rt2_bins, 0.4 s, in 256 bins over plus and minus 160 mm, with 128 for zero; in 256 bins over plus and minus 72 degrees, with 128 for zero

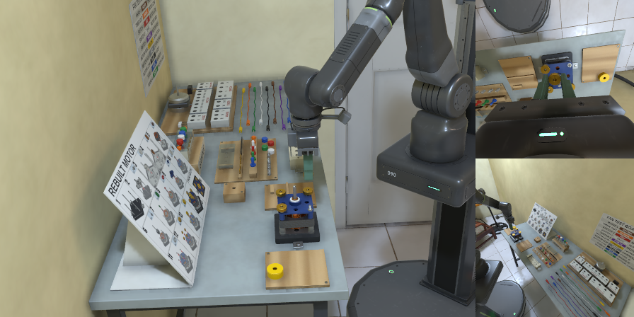R 484 -114 165, -1 0 -100, 75 66 0, 24. Base. Camera 1355 616 826, -58 -66 -47, -71 70 -9

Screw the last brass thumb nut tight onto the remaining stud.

0 147 146 118 128 128 175 215 128 128 128
